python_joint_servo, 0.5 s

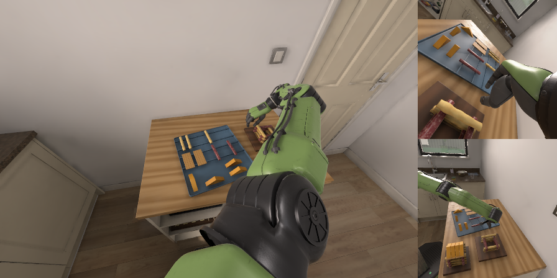R joints -54 93 33 83 47, 277 -681 111, 18 -4 -98, 62 78 8, 13, tips 15 27 124, 15 66 125, 6 43 74, -10 40 66. Torso joints 742. Base. Head -52 46. Camera 100 -64 618, 43 -55 -72, -79 -61 0
arm.servo_j([-0.937, 1.626, 0.569, 1.454, 0.822])
arm.gripper.move(0.013)
arm.move_thumb(0.015, 0.027, 0.124)
arm.move_index(0.015, 0.066, 0.125)
arm.move_middle(0.006, 0.043, 0.074)
arm.move_ring(-0.010, 0.040, 0.066)
torso.move(0.742)
base.move(0.000, 0.000, 0.000)
head.move(-0.909, 0.805)

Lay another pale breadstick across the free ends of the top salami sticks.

arm.servo_j([-0.805, 1.704, 0.845, 1.299, 0.941])
arm.move_index(0.015, 0.067, 0.125)
